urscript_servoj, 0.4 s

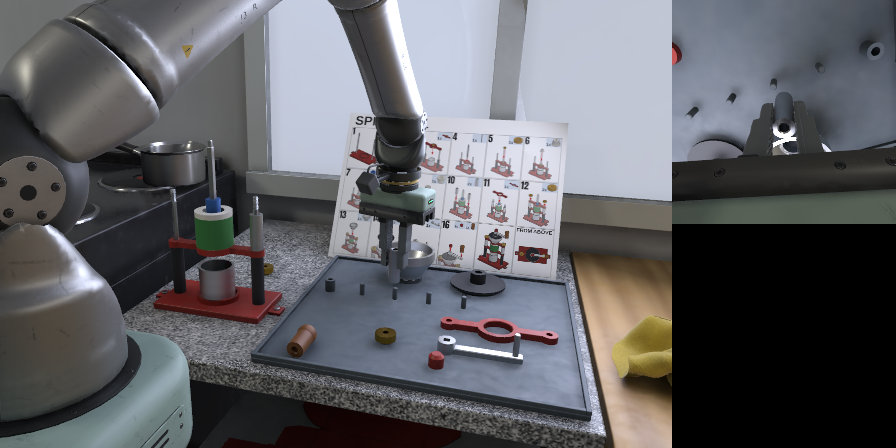R joints 28 50 14 88 -15 43 7, 596 -186 71, 1 1 -100, 26 97 1, 18. Torso joints 563. Camera -289 -352 414, 91 27 -30, 29 -96 1
servoj([0.4929, 0.8755, 0.2464, 1.5355, -0.2626, 0.7575, 0.1206])
rq_move(213)
set_torso([0.563])

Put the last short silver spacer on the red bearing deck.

servoj([0.4840, 0.7061, 0.2663, 1.5537, -0.2120, 0.9079, 0.1393])
rq_move(254)
